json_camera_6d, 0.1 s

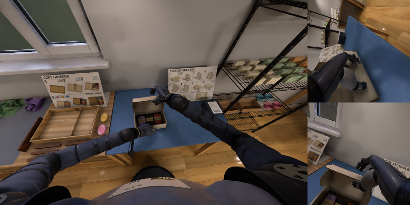R -4 -33 635, -47 31 83, -15 -95 27, 36, tips 15 21 125, 23 73 125, 6 73 125, -10 40 66, -21 39 60. L -51 204 741, -5 11 99, -100 7 -6, 63, tips 15 -8 124, 24 -85 125, 6 -86 125, -10 -40 66, -21 -39 59. Base. Head -5 52. Camera 754, 0 -61 -79
{"right": {"position": [-0.004, -0.033, 0.635], "rotation": [-0.872, 0.001, -0.490, -0.153, -0.951, 0.269], "gripper": 0.036, "thumb": [0.015, 0.021, 0.125], "index": [0.023, 0.073, 0.125], "middle": [0.006, 0.073, 0.125], "ring": [-0.010, 0.040, 0.066], "little": [-0.021, 0.039, 0.060]}, "left": {"position": [-0.051, 0.204, 0.741], "rotation": [0.072, 0.992, -0.102, -0.996, 0.066, -0.055], "gripper": 0.063, "thumb": [0.015, -0.008, 0.124], "index": [0.024, -0.085, 0.125], "middle": [0.006, -0.086, 0.125], "ring": [-0.010, -0.040, 0.066], "little": [-0.021, -0.039, 0.059]}, "base": [0.000, 0.000, 0.000], "head": [-0.088, 0.909]}

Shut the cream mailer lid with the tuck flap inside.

{"right": {"position": [-0.014, -0.051, 0.648], "rotation": [-0.916, -0.095, -0.391, -0.174, -0.782, 0.598], "gripper": 0.036, "thumb": [0.015, 0.021, 0.125], "index": [0.023, 0.073, 0.126], "middle": [0.007, 0.073, 0.125], "ring": [-0.010, 0.040, 0.066], "little": [-0.021, 0.039, 0.060]}, "left": {"position": [-0.051, 0.204, 0.742], "rotation": [0.072, 0.992, -0.102, -0.996, 0.066, -0.055], "gripper": 0.063, "thumb": [0.015, -0.008, 0.124], "index": [0.024, -0.085, 0.125], "middle": [0.006, -0.086, 0.125], "ring": [-0.010, -0.040, 0.066], "little": [-0.021, -0.039, 0.060]}, "base": [0.000, 0.000, 0.000], "head": [-0.087, 0.909]}
